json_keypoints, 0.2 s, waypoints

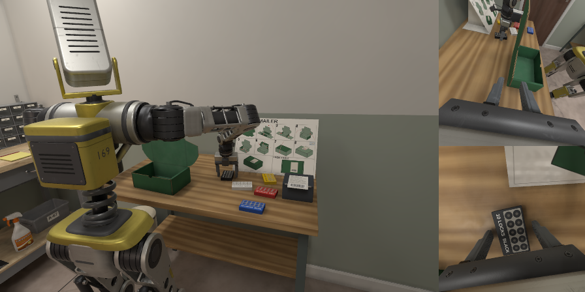R 533 -281 15, 17 1 -99, 3 -100 0, 82. L 530 203 210, -18 -79 -59, -97 22 1, 34. Base. Camera -550 -502 519, 93 22 -30, 22 -98 -5
{"right": {"points": [512.9, -282.3, 133.5, 531.4, -230.2, 15.3, 534.8, -332.3, 15.1]}, "left": {"points": [552.2, 297.1, 280.8, 503.7, 208.8, 210.2, 556.4, 196.8, 209.7]}, "base": [0.0, 0.0, 0.000]}

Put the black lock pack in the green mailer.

{"right": {"points": [512.8, -282.1, 134.5, 531.8, -245.6, 16.3, 534.2, -316.7, 16.1]}, "left": {"points": [552.2, 297.1, 280.6, 503.7, 208.8, 210.0, 556.4, 196.8, 209.5]}}
